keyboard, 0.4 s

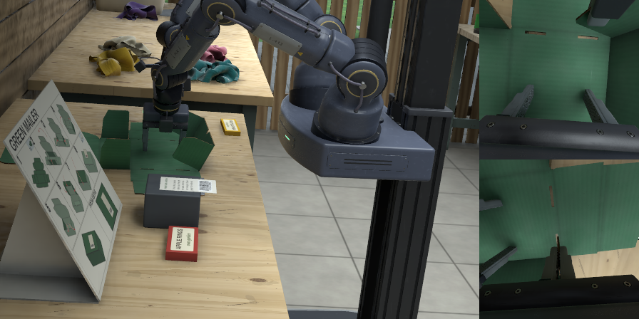R -126 572 2068, 9 100 1, -12 0 99, 3. L -144 619 1963, -5 94 35, 99 0 13, 80. Base. Camera 637, 3 31 95, 100 -9 0

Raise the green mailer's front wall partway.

R> a14 f27 s2 i1 l5
